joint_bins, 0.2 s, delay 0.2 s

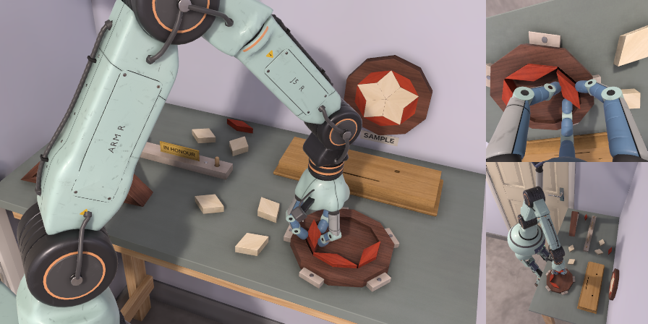R joints 24 14 116 6 41 -95, 369 -168 918, 0 1 -100, 40 92 1, 26, tips 0 -18 146, 20 12 146, -18 11 146. Torso joints 235. Base. Camera -283 -524 1621, 62 51 -59, 64 -77 1

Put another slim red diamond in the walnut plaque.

128 128 129 128 128 128 20 128 128 128 128 128 128 128 128 128 128 128 128 128
